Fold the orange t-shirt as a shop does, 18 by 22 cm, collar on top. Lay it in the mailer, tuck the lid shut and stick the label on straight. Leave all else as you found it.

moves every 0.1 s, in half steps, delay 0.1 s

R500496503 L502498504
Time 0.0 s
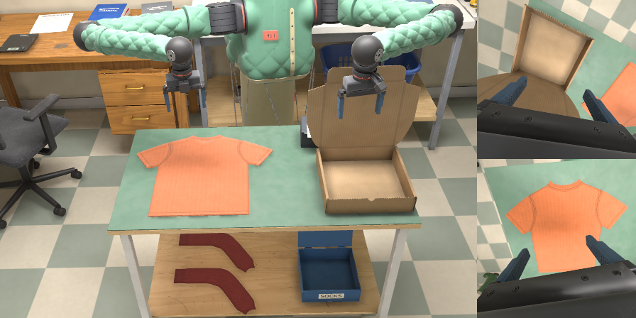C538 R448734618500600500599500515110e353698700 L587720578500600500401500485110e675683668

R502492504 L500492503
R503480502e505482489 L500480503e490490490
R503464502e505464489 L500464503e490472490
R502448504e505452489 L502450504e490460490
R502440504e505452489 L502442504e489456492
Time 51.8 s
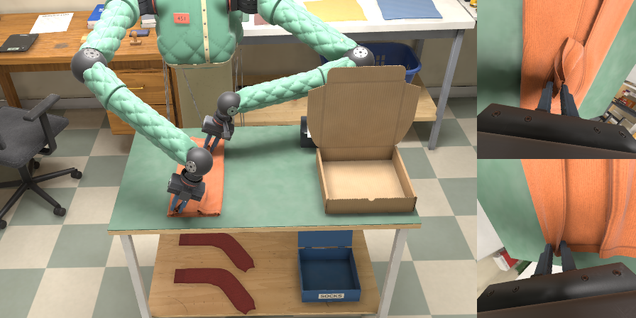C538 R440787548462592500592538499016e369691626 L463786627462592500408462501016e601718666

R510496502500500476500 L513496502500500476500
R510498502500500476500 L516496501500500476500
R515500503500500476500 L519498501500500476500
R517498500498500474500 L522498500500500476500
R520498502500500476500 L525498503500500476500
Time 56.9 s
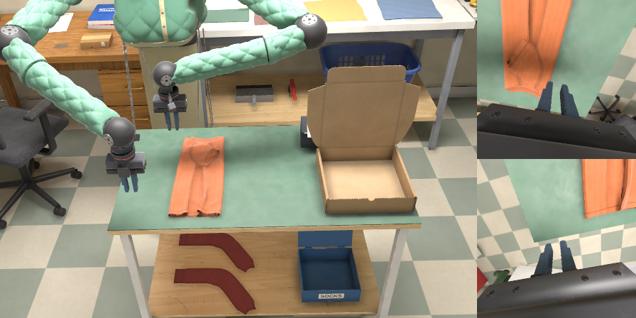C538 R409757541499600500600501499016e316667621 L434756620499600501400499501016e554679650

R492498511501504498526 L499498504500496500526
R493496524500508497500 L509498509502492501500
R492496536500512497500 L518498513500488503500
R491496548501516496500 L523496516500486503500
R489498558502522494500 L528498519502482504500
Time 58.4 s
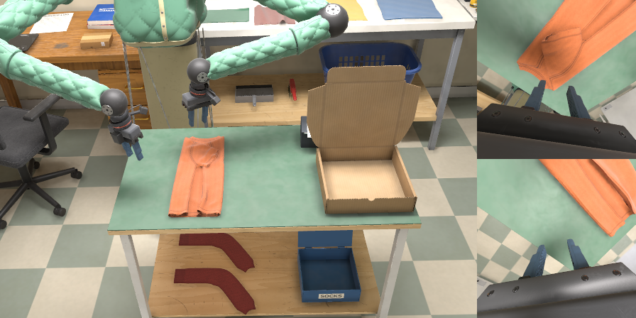C538 R405761591517599500574488434042e283670635 L457761635487599503420491441042e579682678

R517510587509536491500 L530512523503468507500
R525510590510536492500e495526507 L527514524503468507500
R527512587510536492500 L526514523504468505500
R532514586509536491500 L526516523505468506500
R534516585509536491500 L523516523504468508500e521496537
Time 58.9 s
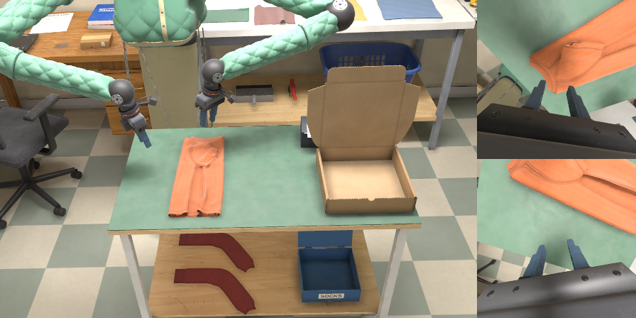C538 R412764614524597501547490412042e279677638 L464765640480598501441489420042e587683691

R537518580509534491500 L521518522504468508500
R539518576509534491500 L520520521504468508500
R541522577509534491500e522550500 L520526521504468508500
R542522573506532492500 L518528520503468510500
R547528569502526494500 L516530519503468510500
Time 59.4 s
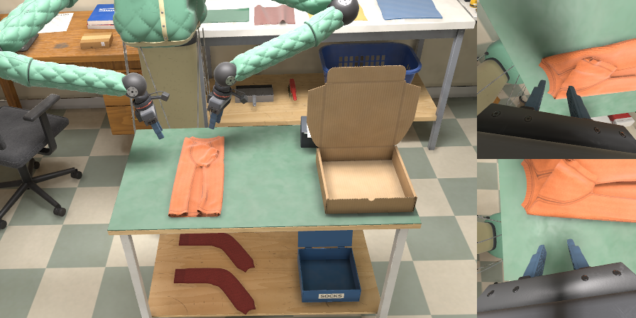C538 R422770633531595499517494402042e283689638 L470772645473596498468488406042e592682702

R553536567499520494500 L516532519504470508500
R553536554498514496500 L513530516504474508500
R550536547498512496500 L511528515503476507500
R542530537497510498500e547546496 L508522513502478504500
R535526530497508498500e541538497 L505516511502482504500
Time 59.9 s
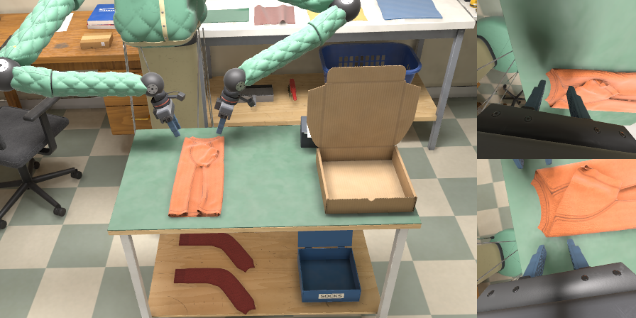C538 R436780647533594494503492400042e294705638 L474780649468594493492490401042e594683710

R528518522498506496500e533530499 L501512508502488504500
R519512518500506497500 L501508506500492503500
R509504511 L499502504
R502500504
L498498503
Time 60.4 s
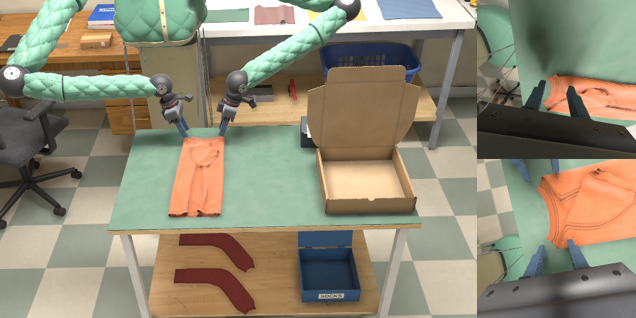C538 R441783651534594492499492400042e299710638 L474783650466594492499491400042e595684712

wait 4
R496498502
hold
hold
R499498502
hold
R499500502500500500504 L499498502500500500504
R499502502 L499502502
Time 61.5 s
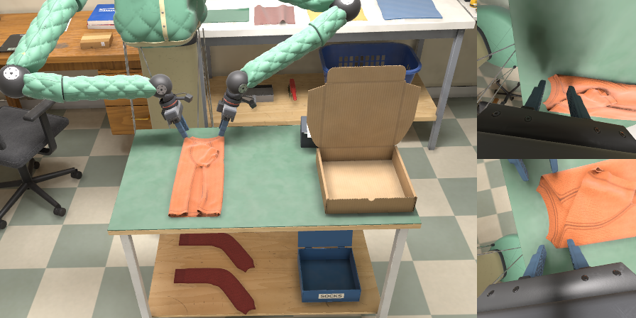C538 R440783650534594492499492400042e299710638 L474783650466594492499491400042e595684712

R500504500 L498504499
R498506499 L498506499
R500508497 L498510499
R500512497497500500500 L498514499
R501514498 L500514497
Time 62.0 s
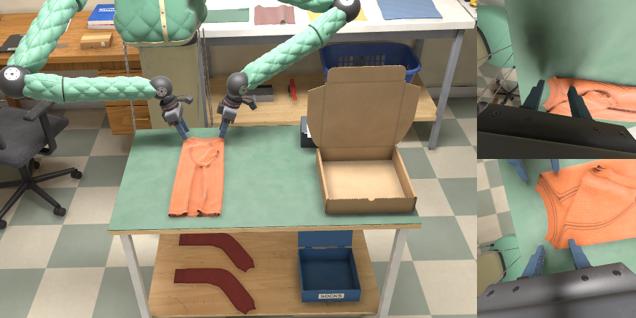C538 R441785650534594492499492400046e299711639 L474785650466594492499491400046e594685711

R501514498 L498514496
R500514497 L497512498
R498512499 L498510499
R498508499 L500508500
R500504500 L500506500
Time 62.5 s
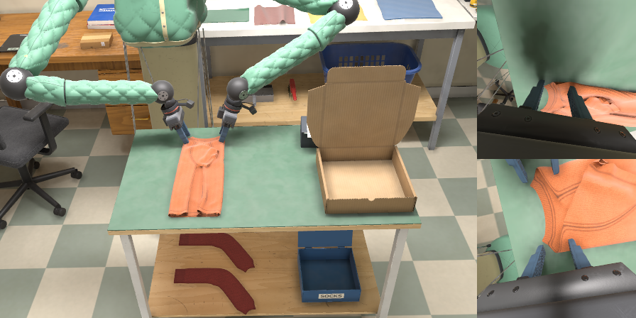C538 R441789649534594491499491400046e300713639 L475789649466594492499491400046e594687710

R500506500
hold
hold
R500506497499500502487 L498502499500498500487
R499506494 L499502494
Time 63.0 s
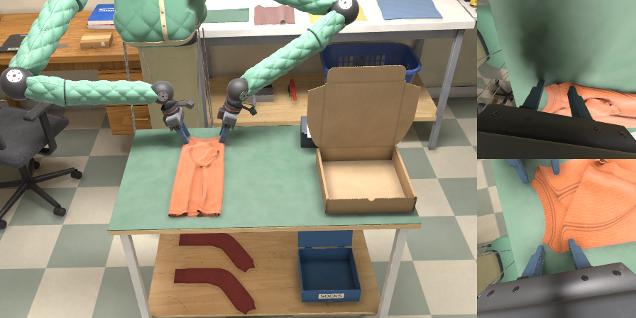C538 R441789649534594492499491400046e300713639 L475790649466594492499492400047e593687710

R499504492 L499502492
R498504489 L497502490498500499500
R499504494498500499500
R500504497 L496500499500500500497
L497500500500500500490
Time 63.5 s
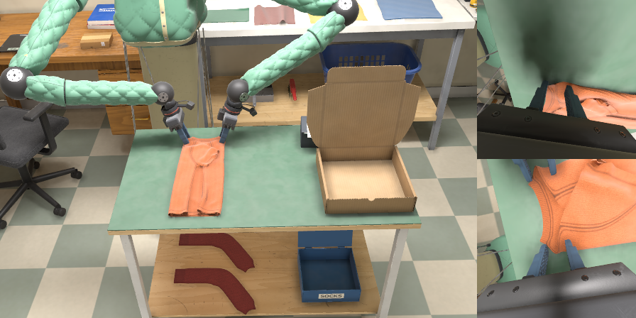C538 R441789647534594492500491400033e300713639 L475790647466594493499492400031e593688709

hold
L498502503500500500509
hold
hold
R498504496500500500490 L499502502500500500493
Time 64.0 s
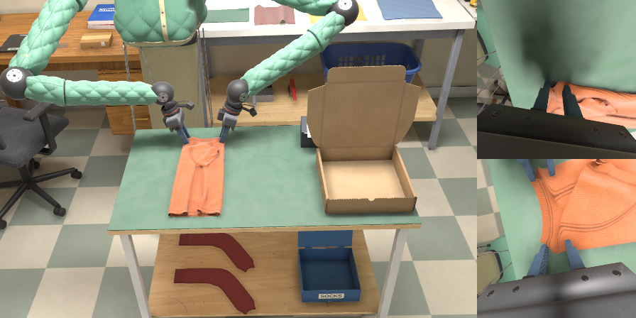C538 R441789647534594492500491400033e300713639 L475790647466594492499491400032e593688709

R499504492500500500490 L498502499
R499504492498500499490 L498502496e496498488
R498504496500500500495 L497502493
R498504496
hold
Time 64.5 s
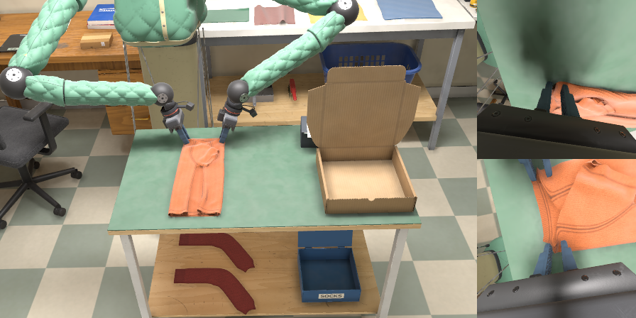C538 R441789645534594491500491400018e300712639 L475790645466594492499491400018e593687708

R499504502500502500500
hold
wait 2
R497504500500500500491 L499502502501500498491
R498504499500500500491 L498502499501500498491
R497504498500500500491 L498502499500500500491
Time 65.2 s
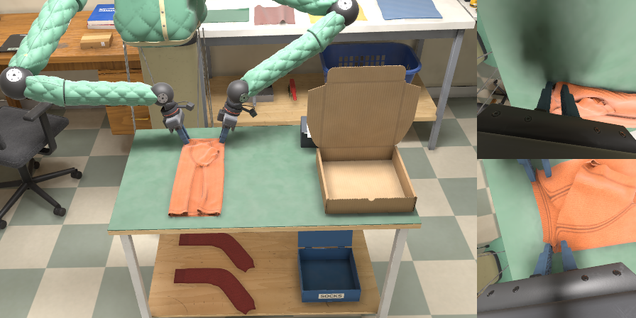C538 R441789645534593491499490400017e300712639 L475790645466594492499491400017e593687708

R498504499502500501495 L497502500500500500495
R498504499502500501495 L497502500
hold
R497506500 L499502502
hold
R497506500500500500490 L499502502501500498490
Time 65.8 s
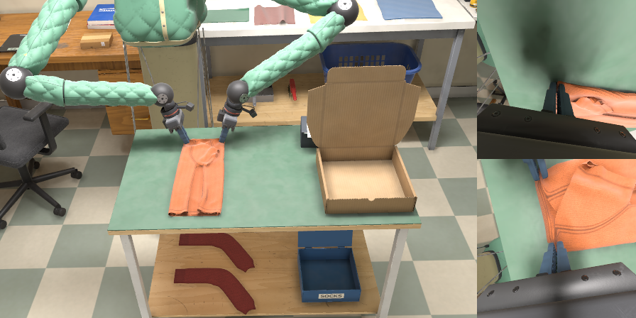C538 R441789645534594491499491400005e300712639 L475790644466594492500491400004e593687707

hold
hold
L499502502500500500500
hold
hold
R499500502 L499498502
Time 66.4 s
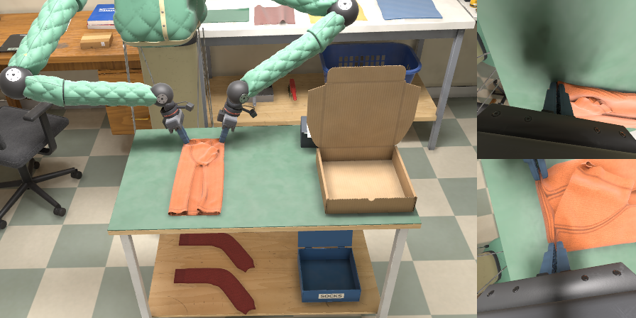C538 R441789644534593491499491400004e300712639 L475790644466594492500491400004e593687707

R499494502 L499490502
R498484499e507486490 L497482500
R498476499 L497474500
R498466496 L498466496
R497458493 L499458492
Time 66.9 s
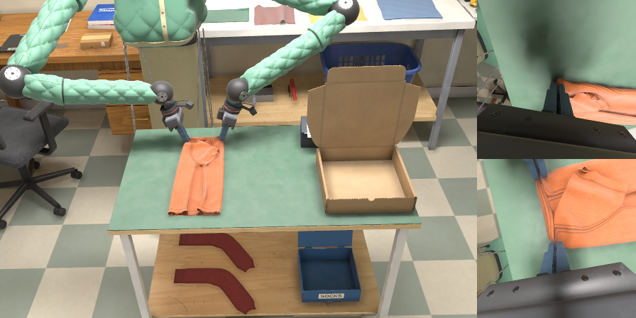C538 R441785644534594491499491400003e300709637 L475785644466594492500491400004e593686708

R497452483 L496452485
R497452476 L496450478
R499450467 L497450469
R498450464502500501500e501460484 L498450462503500500500
R497452459507500500500e501458484 L495454458507500500500
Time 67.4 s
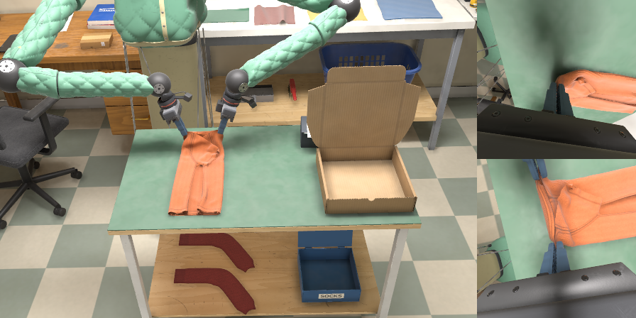C538 R441773637534594492499491400003e299701634 L474773637466594493500492400004e593682706

R497454452510500500500e500460486 L496454451510500500500
R496460446513500499500 L495458448513500499500
R497460442513500499500 L497460442513500499500e478496448
R496464439513500499500 L496464439513500499500e474496443
R497468434513500499500 L494468435513502499500e471502441
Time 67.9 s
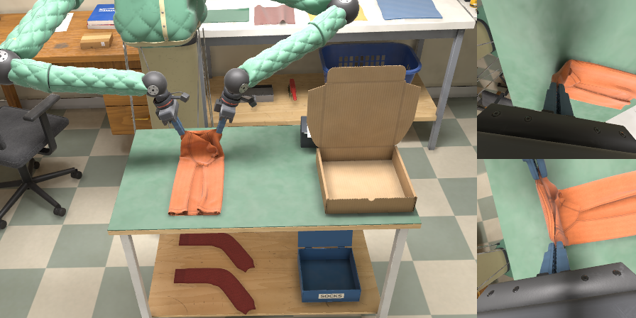C538 R441763621534594502499502400003e298691632 L474763621466594503500503400003e589680695

R495476433513500499500 L495474433513502499500e468508441
R496476429513500499500 L496476429513500499500e465508439
R496482429513500499500 L496482429513498499500e461506436
R496486429512500501500 L494486428512500501500
R494492428512500501500 L496490426510500500500
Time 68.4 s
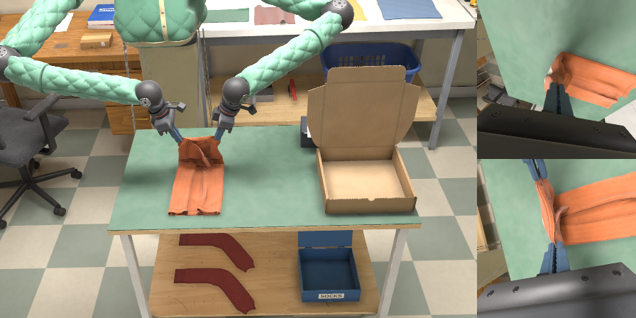C538 R440758602534593513499514401003e301689630 L473758602466593514499515401003e581681681

R494496428513500499500 L494496428511500498500
R494502428513502499500 L494502428513500499500
R495506431512502501500 L495506431513500499500
R495510433512500501500 L497510432511500498500
R497514434513500499500 L497514434511500498500
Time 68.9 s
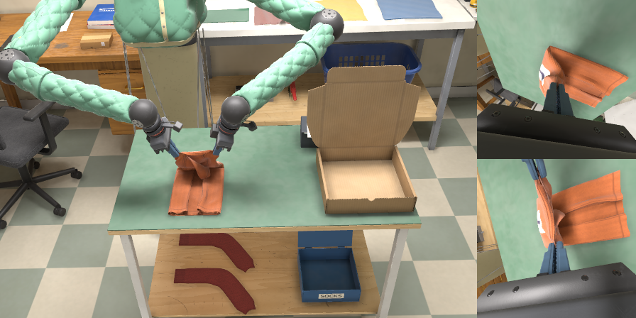C538 R440759583534591524499526403003e309691627 L473759583466591525499527404003e570684667

R496520436513500499500 L498518437513500499500e434518437
R497524442512500501500 L495522441513500499500e431518437
R496528446512500501500 L495526445511500498500
R496532451512500501500 L496532451511500498500
R497534456511500498500 L498536457513500499500
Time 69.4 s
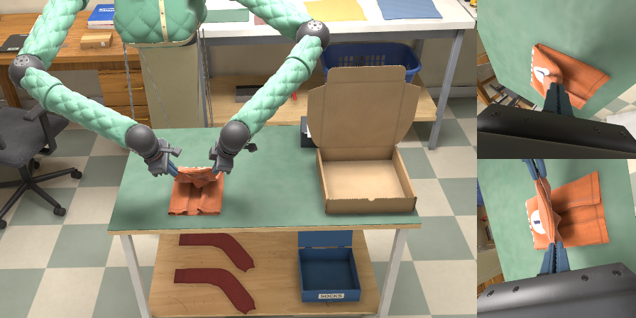C538 R439767567534587535499538407003e322695626 L472766567466587536499538407003e556688654

R496536461511502498500 L498538462513500499500
R496542468512502501500 L496540468513500499500
R497542476512500501500 L497540473510500500500
R498540482510500500500 L498540482510500500500
R498536489510500500500 L498536489508500499500
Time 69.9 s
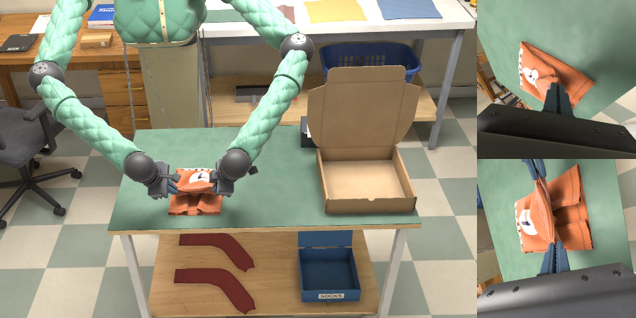C538 R439778558535583544499548412003e336702626 L472778558466582546499548412003e542695645

R498530496509500501500 L499530494508500499500
R496522499506500502500 L498522499506500499500
R497516500504500501500 L499516502504500498500
R497510500503500500500 L499512502503500500500
R499504502
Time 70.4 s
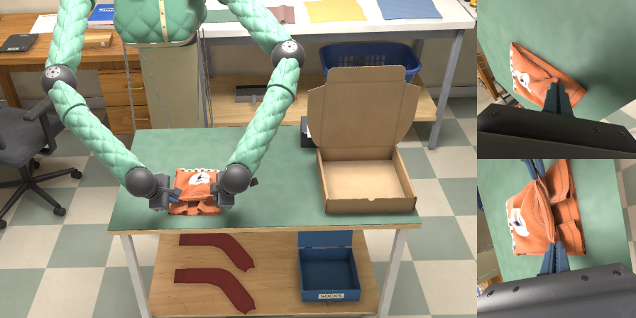C538 R439785557534580549499553415003e343705626 L472784557466580550499553415003e536698643

L499500502
hold
hold
R498496503497500500513 L498496503498500499513
R498496503496500499500 L498496503496500499500
R498496503493500500500 L499496502493500500500
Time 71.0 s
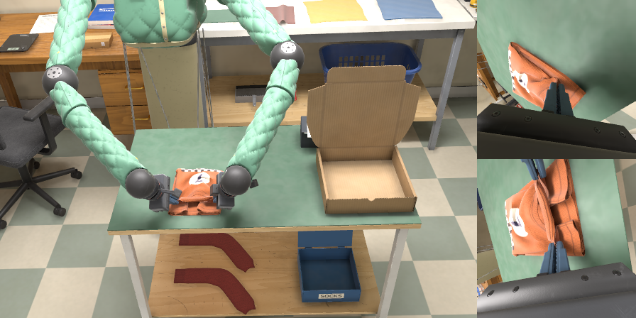C538 R439785557534580548499552415003e342705626 L472785557466580549499552415010e536698643

R499496502490500500500 L498496499490500500500
R498496499487500501497 L497496498487500501500
R496496495486500500492 L498496496486500500500
R497496493481500499492 L497498493481500499500
R497496490478498500509 L498498489478500500500
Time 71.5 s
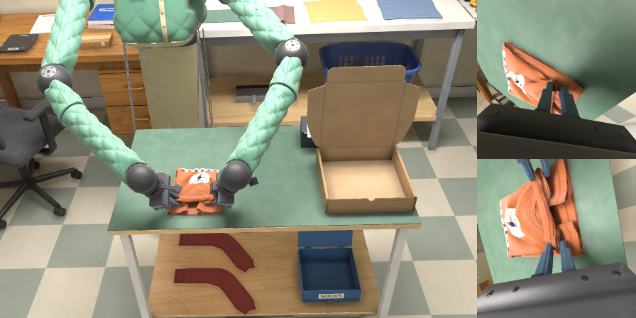C538 R439785556534585540499543410007e337704626 L472785556466585541499543410016e541697645

R496496488478498500500 L498496486478500500500
R499496484478500500500 L499496484478500500500
R500496483478500500500 L498498482478500500500
R498498479478500500500 L498498479480500501500
R497498476480500501500 L497498476482500502500
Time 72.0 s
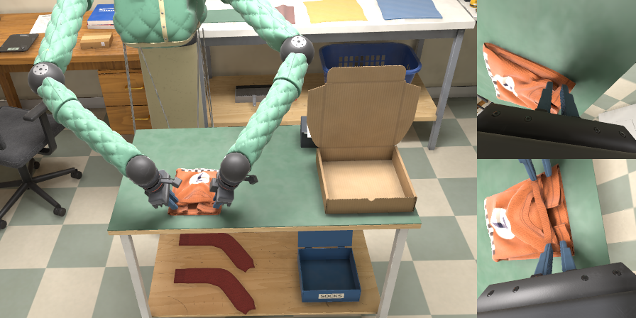C538 R439785552534591523500524403016e332701626 L472785551467591524499525403016e545696648

R497498476483500500500 L497498476482500502500
R499498480486500500500 L498498479486500500500
R498498482488502499500 L500498483488500499500
R498496486492500501500 L498498486490500500500
R497496490494500501500 L499498492493500500500
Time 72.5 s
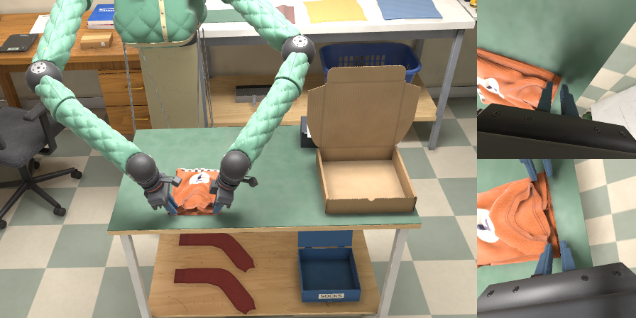C538 R439786545534593510499511401016e332700626 L472786545466593511499512401016e546697648

R500496497496500499500
hold
hold
hold
hold
hold
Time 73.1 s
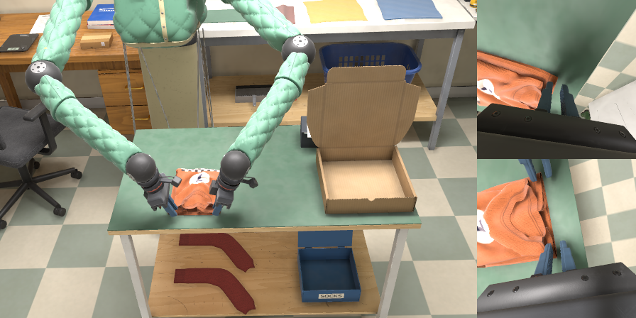C538 R439786544534594508500509400016e331700626 L472786544466594509499509400016e546696648

L497496500
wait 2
L498496503
hold
L498494503
R498490503502500501500 L498488503
R497482505503500502500 L499480504501500498500
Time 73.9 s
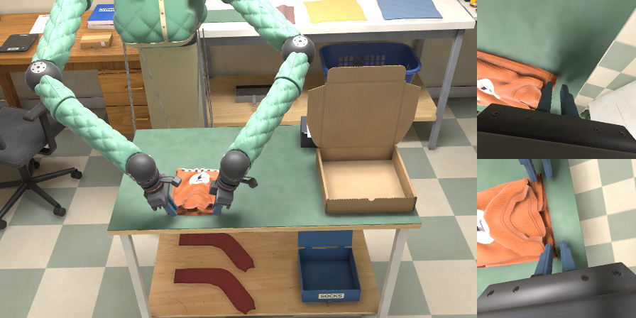C538 R439785544534594509500509400016e331700625 L472785544466594509499509400016e546696648

R494474508506500502500 L500476510504500498500e483492486
R492474514506500502500 L499476516507498497500
R493482517504500501500 L499480519
R495490518 L497486518503500500500
R498494513503500500500 L499494512
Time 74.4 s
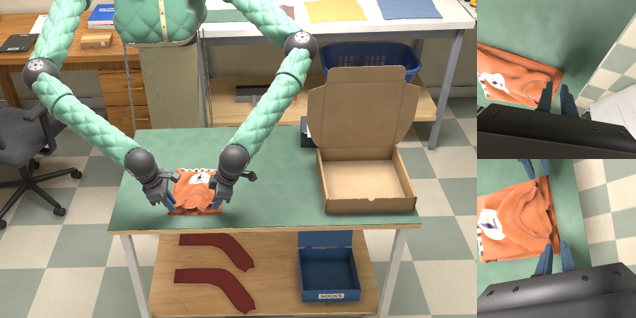C538 R438781547533594512499513401016e329697625 L472781547468594512500513401016e548693649

R498496506 L497496505
hold
hold
R497496505499500502540 L498496506500500500540
R496498509499500502540 L499498509501500498500
